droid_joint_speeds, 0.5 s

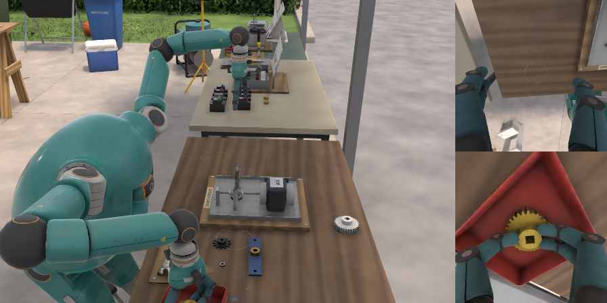R joints 110 110 -83 128 101 -75 -10, 398 -352 26, 4 5 -100, 60 80 6, 24, tips 0 -24 129, 12 16 130, -12 18 130. L joints 72 134 -33 99 -53 99 -85, 349 499 237, 0 0 -100, 0 -100 0, 126, tips 0 75 145, 12 -74 147, -12 -74 147. Torso joints 352. Base. Camera 651 -1141 829, -19 88 -44, 98 21 0

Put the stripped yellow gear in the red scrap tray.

[0.00, 0.00, 0.01, 0.00, 0.01, -0.01, 0.00, 0.77, 0.000, -0.031, 0.013, 0.000, 0.026, 0.010, 0.000, 0.028, 0.010, 0.00, 0.00, 0.00, 0.00, 0.00, 0.00, 0.00, 0.00, 0.000, 0.000, 0.000, 0.000, 0.000, 0.000, 0.000, 0.000, 0.000, 0.000, 0.000, 0.000, 0.000]
